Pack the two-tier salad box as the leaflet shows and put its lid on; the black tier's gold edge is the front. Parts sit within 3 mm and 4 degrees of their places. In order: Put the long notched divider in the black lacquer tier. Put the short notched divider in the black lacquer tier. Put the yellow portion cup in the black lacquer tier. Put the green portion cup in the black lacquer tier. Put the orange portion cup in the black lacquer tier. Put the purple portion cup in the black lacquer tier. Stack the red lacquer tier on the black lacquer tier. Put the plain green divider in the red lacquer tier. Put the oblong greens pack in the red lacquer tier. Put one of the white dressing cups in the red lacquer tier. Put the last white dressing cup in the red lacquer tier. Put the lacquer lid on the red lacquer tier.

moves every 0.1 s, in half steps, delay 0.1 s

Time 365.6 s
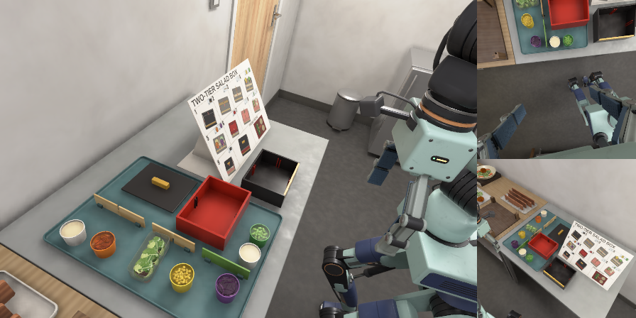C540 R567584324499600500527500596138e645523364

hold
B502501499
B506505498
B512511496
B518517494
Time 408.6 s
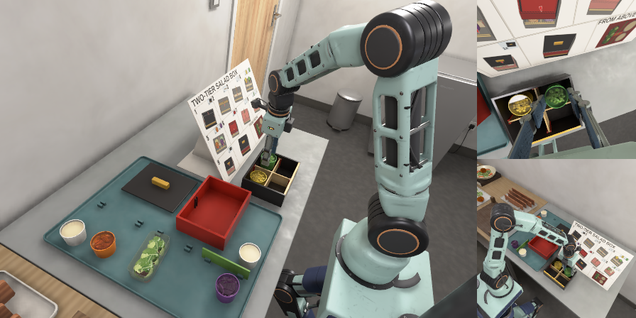C540 R545648435506599513541486590052e564528359

hold
R500502500
R500500500
hold
R500500500500500498510
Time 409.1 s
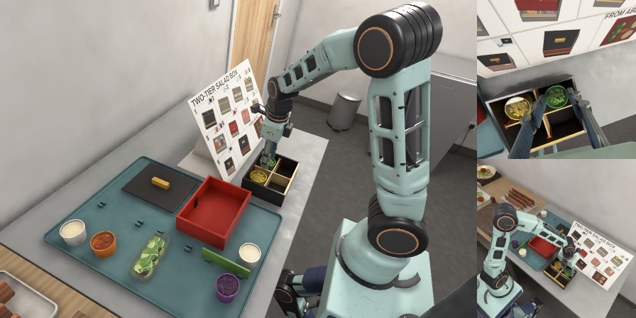C540 R545652435506599513541486590052e563529360

R500500500500500498503
R500500500
hold
hold
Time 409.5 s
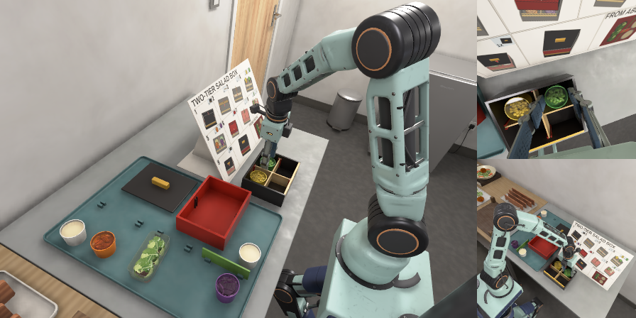C540 R545652435507599513541485590055e563529360

hold
hold
hold
R500486500
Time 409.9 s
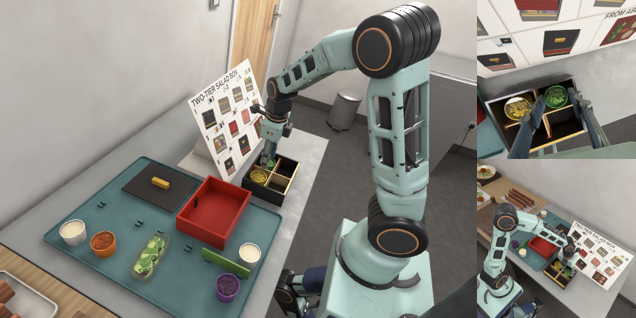C540 R545652435507599513541485590056e563529360

R498470500
R495464495
R488468486
R470476466498502502500
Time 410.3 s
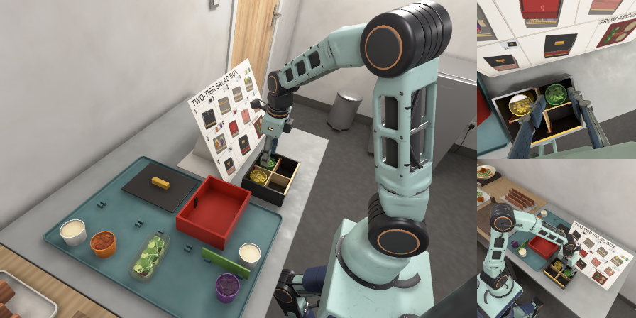C540 R544647434507599513541485590056e565527358

R448482441498500502514
R427488423496500501500
R413492411493500503500
R409496410493500503500
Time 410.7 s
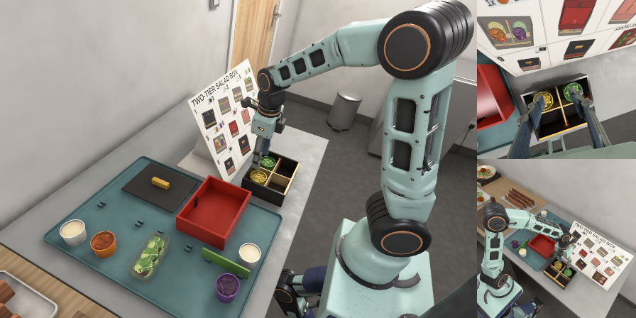C540 R533642423506599512541487590066e568525352

R409498410491500502500
R407498409491500502500
R403500411491500504500
R402500413491500504500e462514477
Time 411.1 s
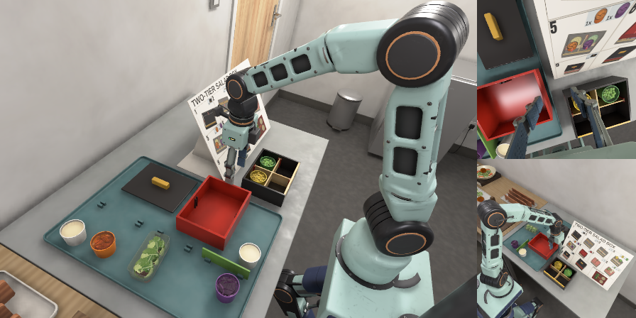C540 R513641403504600507541492591070e565526347

R404500415491500504500e458518476
R400502412491500504500
R402502417491500504500
R401502421493500505500
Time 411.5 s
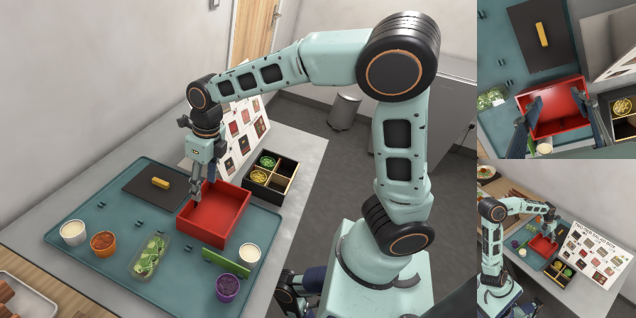C540 R491641384502600501542499591070e555530342

R397504420493500507500
R395504419491500506500
R394504425491500504500
R393506429493500505500
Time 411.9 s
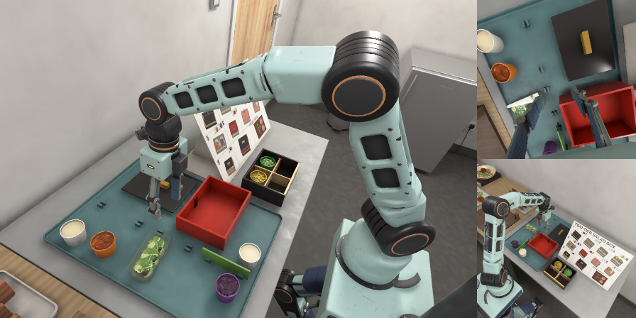C540 R468642367499600495542505591070e544537339

R392510433495500505500
R405510444495500503500e440562485
R421508455
R445506469
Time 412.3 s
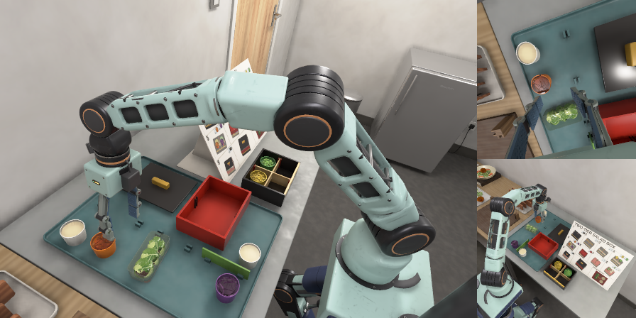C540 R446643352497600491542509590070e529550336

R467504482
R485502493
hold
hold
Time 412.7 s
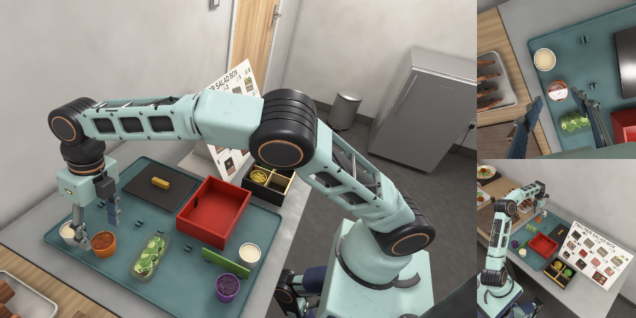C540 R437645348497600491542509590070e523557335

hold
hold
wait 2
R500508502
R499516504
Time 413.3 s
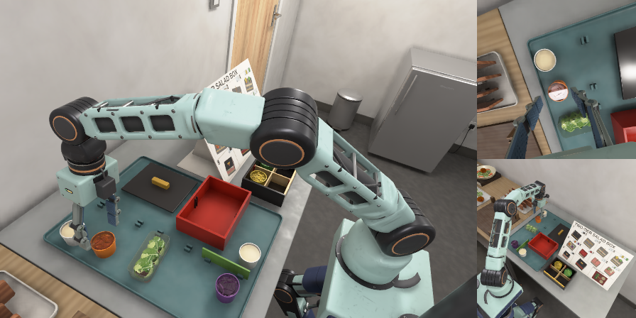C540 R437644348496600491542510590070e524557335

R499528504
R502534502
R502530500
R500520500
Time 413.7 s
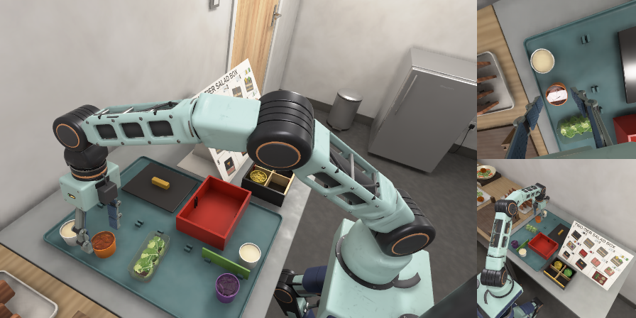C540 R437650348496600491542510590070e523559335

hold
R500502500
R500500500500498502476
R500500500
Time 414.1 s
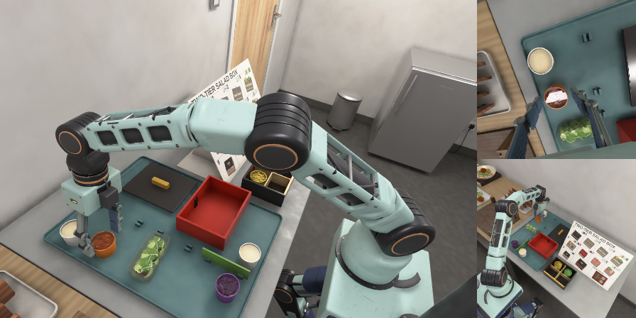C540 R437652348496600491542510590070e522559335

R500500500500500500500
hold
R500500500
hold
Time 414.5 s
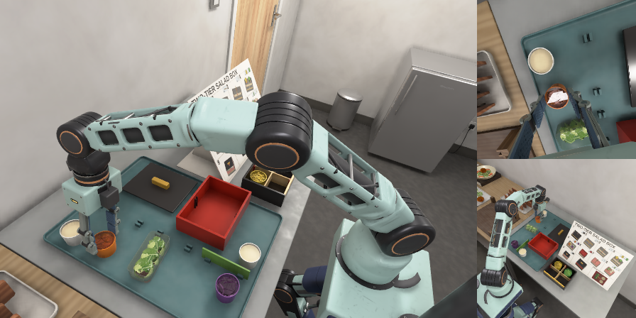C540 R437652348496599491541510591052e522559335

hold
R500500500500500500490
hold
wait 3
R500486500
